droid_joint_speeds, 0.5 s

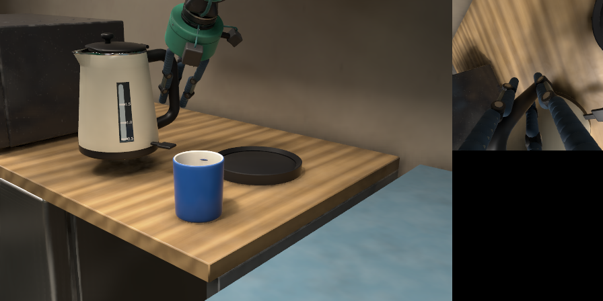R joints -32 27 23 84 47 52 118, 601 558 133, -25 52 -82, 82 -33 -46, 34. Torso joints 166. Camera 635 -501 347, 7 95 -30, 100 -7 1

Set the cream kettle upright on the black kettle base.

[0.19, 0.11, -0.08, -0.15, -0.02, -0.06, 0.34, 1.00, 0.000]
